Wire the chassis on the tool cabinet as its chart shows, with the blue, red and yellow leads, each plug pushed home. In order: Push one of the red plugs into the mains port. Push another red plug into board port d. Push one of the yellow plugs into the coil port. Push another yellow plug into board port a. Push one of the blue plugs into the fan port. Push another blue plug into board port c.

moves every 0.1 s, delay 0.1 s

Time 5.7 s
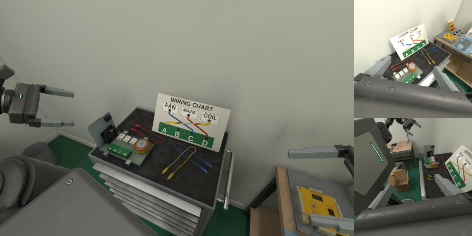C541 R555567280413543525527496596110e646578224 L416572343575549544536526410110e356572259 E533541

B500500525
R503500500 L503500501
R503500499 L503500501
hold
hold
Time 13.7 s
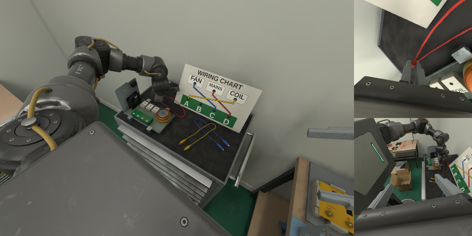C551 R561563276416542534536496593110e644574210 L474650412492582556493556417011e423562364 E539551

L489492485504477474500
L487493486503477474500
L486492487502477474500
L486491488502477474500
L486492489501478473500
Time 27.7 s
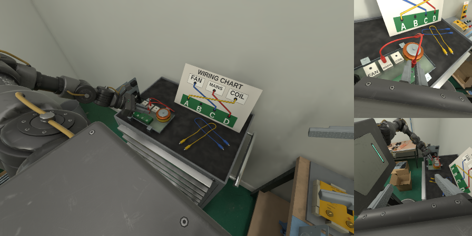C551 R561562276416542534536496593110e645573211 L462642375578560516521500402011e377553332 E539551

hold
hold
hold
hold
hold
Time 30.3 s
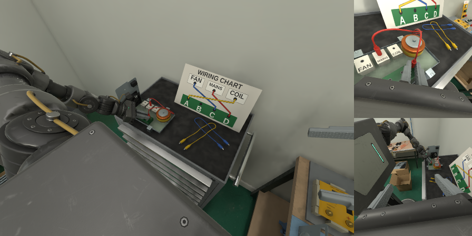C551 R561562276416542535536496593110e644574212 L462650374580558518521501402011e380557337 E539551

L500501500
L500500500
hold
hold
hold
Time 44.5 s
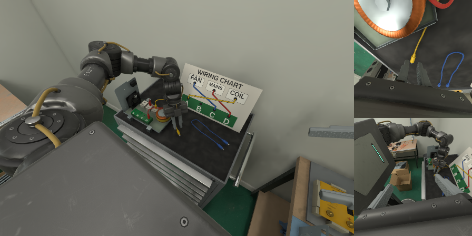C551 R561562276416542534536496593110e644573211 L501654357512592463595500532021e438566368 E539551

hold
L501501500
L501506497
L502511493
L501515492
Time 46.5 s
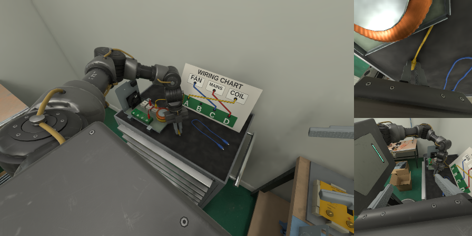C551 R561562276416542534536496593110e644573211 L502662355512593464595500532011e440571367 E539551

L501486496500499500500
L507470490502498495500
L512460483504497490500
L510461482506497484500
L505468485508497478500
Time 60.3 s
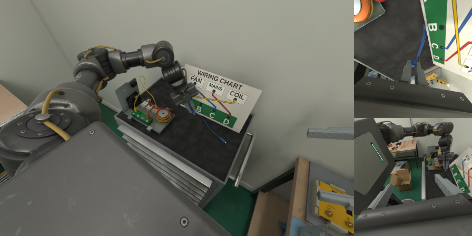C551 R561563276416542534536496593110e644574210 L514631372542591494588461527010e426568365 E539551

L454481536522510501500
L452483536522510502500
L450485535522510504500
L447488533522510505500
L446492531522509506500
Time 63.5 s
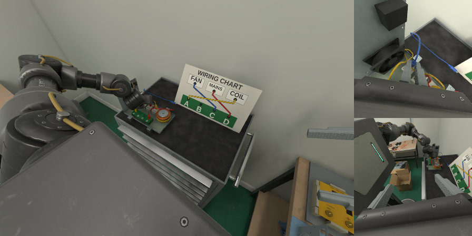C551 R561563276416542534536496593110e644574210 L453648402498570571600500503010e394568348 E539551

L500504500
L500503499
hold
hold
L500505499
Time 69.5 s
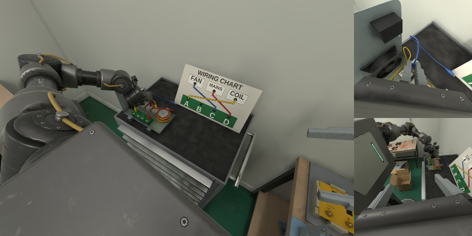C551 R561563276416542534536496593110e644574210 L453645406499570571600500502010e394567348 E539551

L500500498
L499501497
L497501496500499501500
L497502495
L499503496
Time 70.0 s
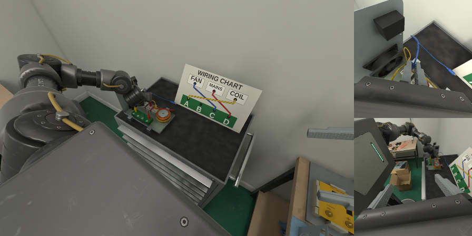C551 R561563276416542534536496593110e644574210 L453645404498570571600500503010e394567348 E539551

L500505498
L500507500e501499502
L499508500
L500509500
L500511499
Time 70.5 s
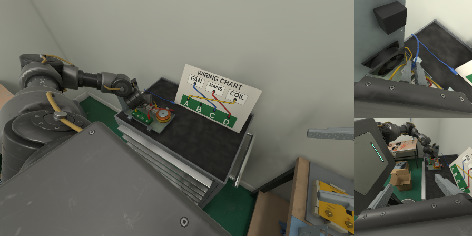C551 R561563276416542534536496593110e644574211 L452648404497570572600500504010e395567349 E539551

L500512499
L500514500
hold
hold
hold
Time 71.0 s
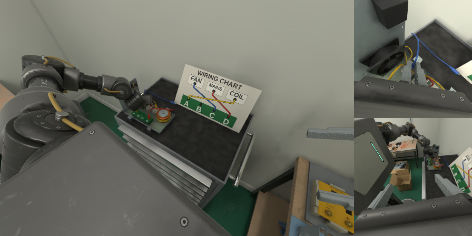C551 R561563276416542535536496593110e644574211 L452649405497569573600500504010e395568350 E539551

L500505500
L500500501
L500499501
hold
hold
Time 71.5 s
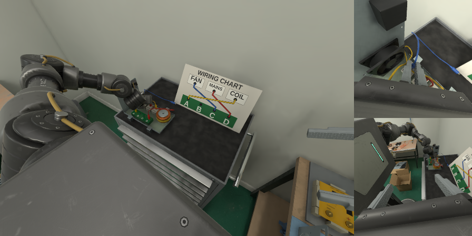C551 R561563276416542534536496593110e644574210 L452649404497571571600500503010e395568348 E539551

L500498500501500500511
hold
L500499500
hold
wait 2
L501496495
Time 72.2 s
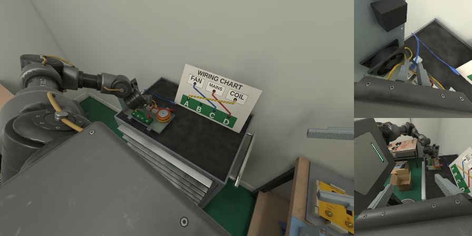C551 R561563276416542534536496593110e644574210 L452649404497570571600500503021e395568349 E539551

L501489489
L502476479499500500500
L503466473
L506463489495500496500
L512467512488500491503
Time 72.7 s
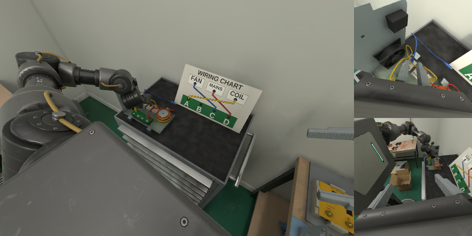C551 R561563276416542534536496593110e644574210 L454638395499571570600499502021e394563349 E539551

L515478526482500487500
L518487530479501484500
L522490533479500482500
L526490536480498481500e518498514
L531491538480496480500e529501520
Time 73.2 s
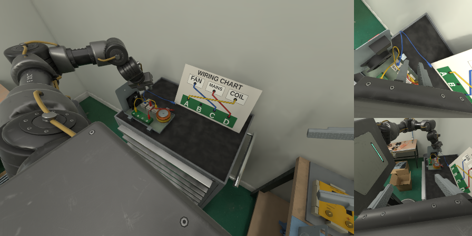C551 R561563276416543534537496593110e645574210 L463628409521588543596474508024e398559352 E539551

L534491539480494480500e539505524
L535494536480491481500e549509527
L535497533480489482500e555504525
L535502525478485483500e560500523
L533507517477481486500e562498519
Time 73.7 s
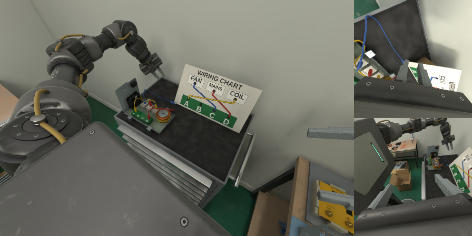C551 R561563276416542535537496593110e644574210 L479625427546587516581451532024e417561362 E539551

L526516504475479491500e558499512
L518524491474478495500e549505509
L509531480473480500500e542510504
L501538473471483505500e543512501
L495540471474487507500e535518498
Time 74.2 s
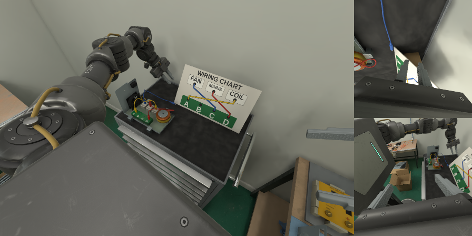C551 R561563276416542534536496593110e644574210 L492635427557582496553467578024e446563369 E539551

L493540472478491507500
L492537477485495505500
L495524487
L497511495
hold
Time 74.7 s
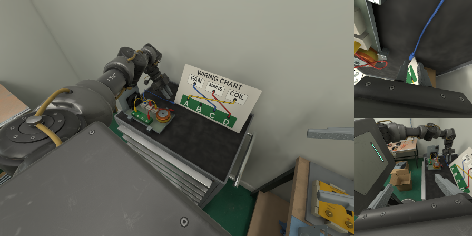C551 R561563276416542534536496593110e644574210 L489654414551583476542500591024e457573367 E539551

L499500500500500501500
hold
L501500500
hold
L500504499
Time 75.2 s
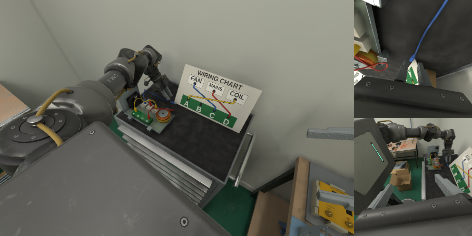C551 R561563276416542534536496593110e644574210 L489655414550583476542500591024e457573367 E539551

L501510499
L502514499
L502515500
L501512500
L500509500
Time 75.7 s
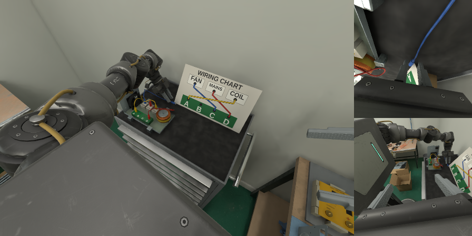C551 R561563276416542534536496593110e644574210 L490661414550583476542501591024e459578366 E539551

L500504500
L500502500
hold
L500500500500500500476
hold
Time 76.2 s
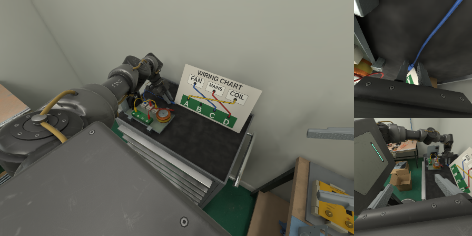C551 R561563276416542534536496593110e644574210 L490662414550583476542500591024e459579366 E539551

hold
hold
hold
hold
hold
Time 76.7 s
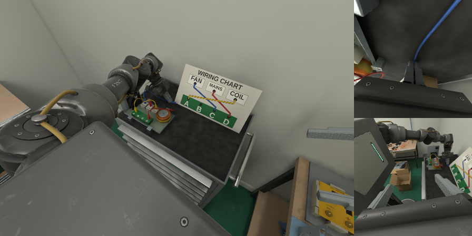C551 R561563276416542534536496593110e644574210 L490662414551583476542500591001e459579366 E539551

hold
L498500498500501500500
L496500495500503500500
L494499493500504500500
L493498492500505500500
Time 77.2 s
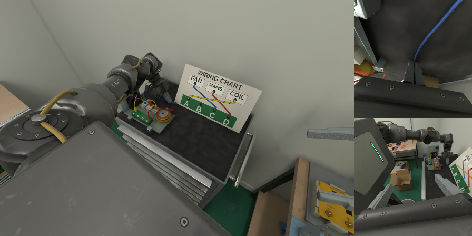C551 R561563276416542534536496593110e644574210 L489662413550583475545500589001e457578366 E539551

L492499491500505500500e494497501
L492501491500505500500e495499501
L494502492500504500500e495499501
L496501493500503500520e496499500
Le498499500
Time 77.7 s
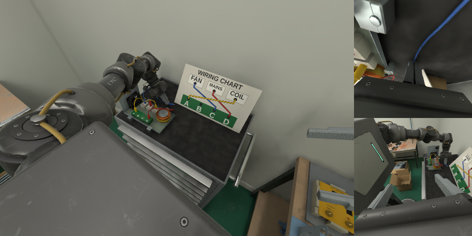C551 R561563276416542534536496593110e644574210 L486662409548583471551500586001e455577366 E539551

L499501498500501500500
hold
L500499500
L500494500
L501489499
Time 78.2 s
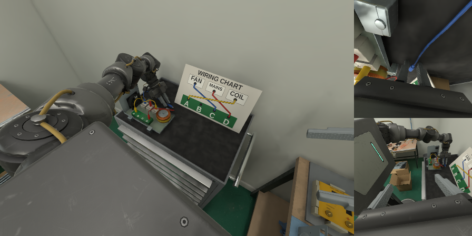C551 R561563276416542534536496593110e644574210 L485662408548583470553500585021e454577367 E539551

L503485498499501499500
L506485496498502497500
L506488496498501497500
L505491497499501498500
hold
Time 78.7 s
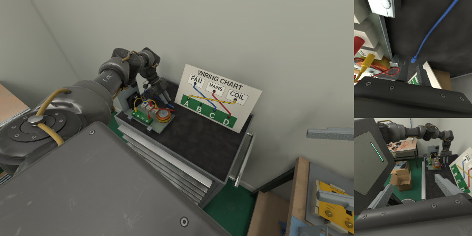C551 R561563276416542534536496593110e644574210 L487655406550580468554500584021e452572368 E539551

L501498499
hold
hold
L503506497499503500500
L507512496499505499500
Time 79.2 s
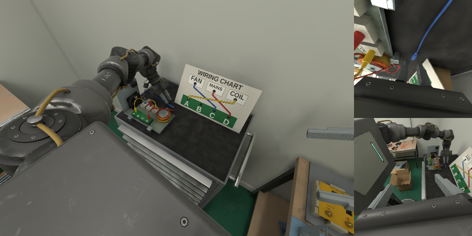C551 R561563276416542534536496593110e644574210 L488655406550580467555500584021e451572368 E539551

L509515496499505499500
L507516496500505500500
L504513498
L501509499
L499505500
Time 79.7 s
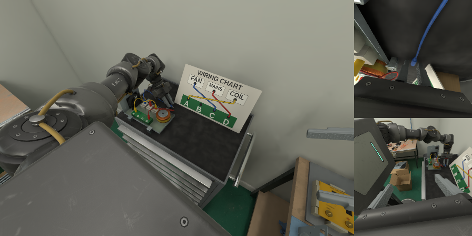C551 R561563276416542534536496593110e644574210 L491662404548580462562500579021e459578366 E539551

hold
hold
L499502500500500500479
hold
hold
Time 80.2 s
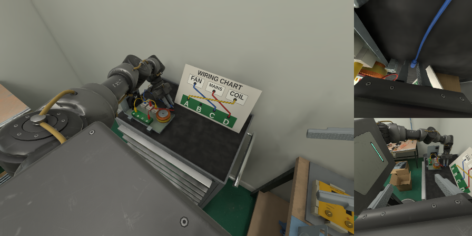C551 R561563276416542534536496593110e644574210 L491663404548579462562500579020e459579366 E539551

hold
hold
L500502500500500501500
hold
hold
L501495502
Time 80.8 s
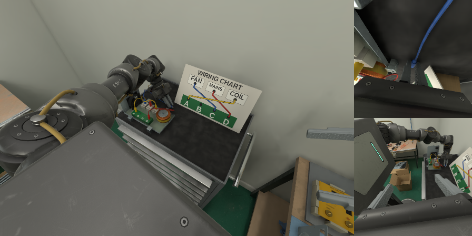C551 R561563276416542534536496593110e644574211 L491663404548579463562500579011e459578366 E539551

L501486505501500500500
L502470515504501499500
L504458524508502498500
L505451533516505496500e495466507
L504452537523508494500e485467505
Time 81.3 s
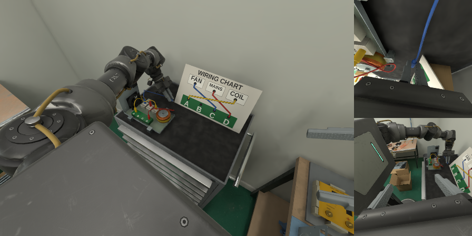C551 R561563276416542534536496593110e644574210 L492651410548581467563495578011e458570368 E539551

L501454535526511493500e468467504
L498458528527513492500
L493463515527516492500
L488468501528518492500
L483476485527519493500
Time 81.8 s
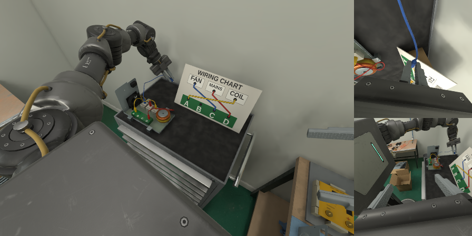C551 R561563276416542534536496593110e644574210 L491626425556583497575451545011e429554367 E539551

L479482472526520494500
L475491460526522495500
L472499452526523497500
L470506448526523499500
L470511448525523500500
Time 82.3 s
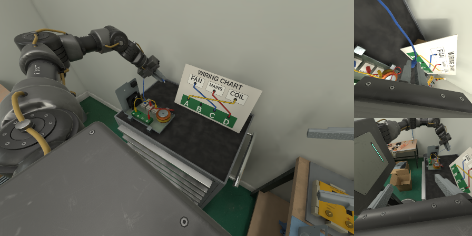C551 R561563276416542534536496593110e644574210 L480620410563576512577437491011e398554352 E539551

L470516451526522501500
L470520455528522503500
L472523462529521504500e471496464
Re500501500 L475525470529520504500e478498470
L478527479529518504500
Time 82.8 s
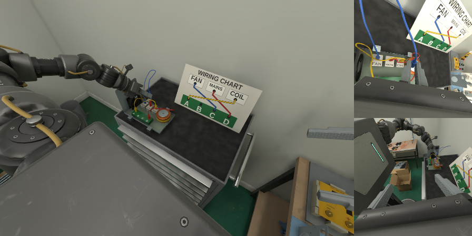C551 R561563276416542534536496593110e644574211 L464628386567570524564461434011e376552331 E539551

L482529486529516503500
L487528492522511502500
L492524497513506502500
L496516499506503501500
L499509500502501500500
